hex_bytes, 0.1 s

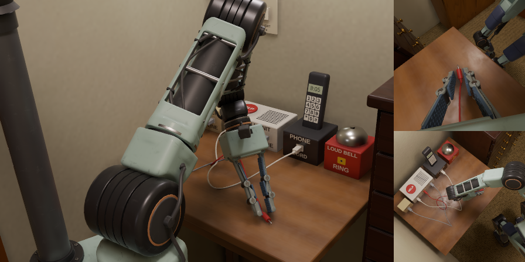R 102 675 922, 22 79 -57, -93 0 -37, 22. Camera 707, -3 46 89, 100 7 0

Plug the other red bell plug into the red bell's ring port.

7F8802810800800800D7D
